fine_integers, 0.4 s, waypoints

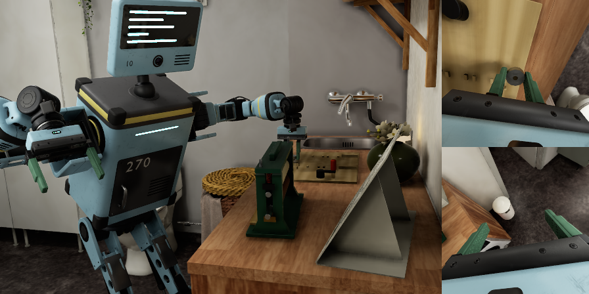R 463 -442 1140, 70 -6 -71, -8 -100 0, 110. L 275 566 954, 0 -1 -100, -90 -43 1, 33. Base. Camera 1319 -833 1381, -70 68 -21, 70 71 -6
46335,-44188,113984,28771,-1165,11804,11000,27539,56578,95391,26506,-16676,31,3317,0,0,0

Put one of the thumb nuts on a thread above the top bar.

46359,-44189,113989,28774,-1161,11805,11000,33258,46197,103307,28951,-11943,30,2854,6,2,-1
